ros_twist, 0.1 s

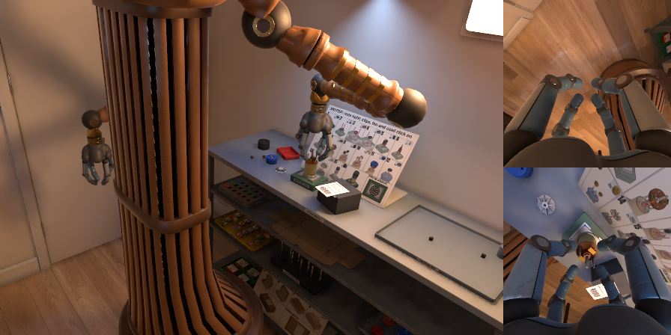R 494 -124 934, 1 0 -100, 6 -100 0, 59, tips 0 -39 179, 40 0 179, 0 39 179, -39 0 179. L -115 559 702, 0 0 -100, 99 17 0, 30, tips 0 25 179, 24 0 179, 0 -25 179, -25 0 179. Base. Camera -652 -1023 1589, 60 66 -45, 76 -65 5

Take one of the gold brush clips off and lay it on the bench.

right_twist: {linear: {x: 0.000, y: 0.000, z: -0.010}, angular: {x: 0.00, y: 0.00, z: 0.00}}
right_gripper: {position: 0.053}
right_thumb: {thumb_x: 0.000, thumb_y: 0.000, thumb_z: 0.000}
right_index: {index_x: -0.009, index_y: 0.000, index_z: -0.010}
right_middle: {middle_x: 0.000, middle_y: -0.009, middle_z: -0.010}
right_ring: {ring_x: 0.009, ring_y: 0.000, ring_z: -0.010}
left_twist: {linear: {x: 0.000, y: 0.000, z: 0.000}, angular: {x: 0.00, y: 0.00, z: 0.00}}
left_gripper: {position: 0.030}
left_thumb: {thumb_x: 0.000, thumb_y: 0.000, thumb_z: 0.000}
left_index: {index_x: 0.000, index_y: 0.000, index_z: 0.000}
left_middle: {middle_x: 0.000, middle_y: 0.000, middle_z: 0.000}
left_ring: {ring_x: 0.000, ring_y: 0.000, ring_z: 0.000}
cmd_vel: {linear: {x: 0.000, y: 0.000}, angular: {z: 0.00}}
